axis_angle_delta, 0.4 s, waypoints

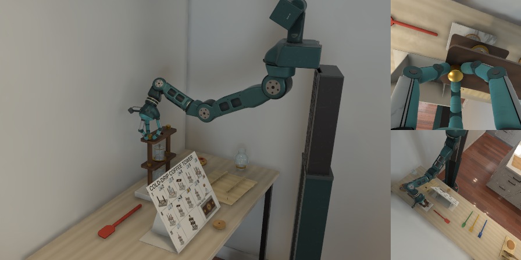R 643 -114 330, 0 0 -100, -53 -85 1, 23, tips 0 -20 150, 17 10 150, -17 10 151. Base. Camera 153 1765 1094, 13 -93 -35, -99 -16 3

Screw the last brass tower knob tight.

position: 0.1 0.0 0.1; rotation: 0.05 -0.02 1.00 5.3; gripper: 0.4; thumb: 0.0 2.4 -1.3; index: -2.9 -1.6 -2.1; middle: 3.0 -1.8 -2.3
base: 0.0 0.0 0.0
